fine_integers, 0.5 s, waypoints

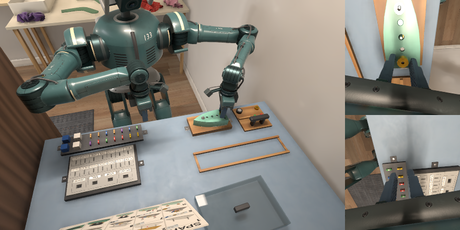R 359 -42 152, -1 -1 -100, 100 0 -1, 23. L 395 304 74, 0 0 -100, -91 41 0, 29. Base. Camera 893 -123 743, -63 24 -74, 35 94 0
35947,-4175,15176,-22209,-22211,133,2268,39469,30351,7354,17111,-26296,36,2932,0,0,0

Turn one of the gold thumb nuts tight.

35943,-4163,15167,-22208,-22210,134,2268,39407,30395,7348,28383,-13446,55,2931,12,12,-1
